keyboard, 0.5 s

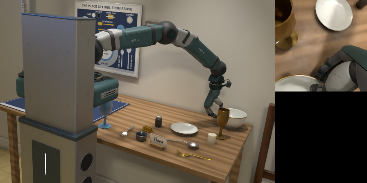R 439 523 1389, 60 80 2, -80 60 -4, 9, tips 15 32 124, 21 57 126, 4 56 126. Base. Camera 583, 2 29 96, 100 -6 0

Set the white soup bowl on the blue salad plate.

> x9 thumb 1 16 -6 index -1 -13 -5 middle 1 -4 -3
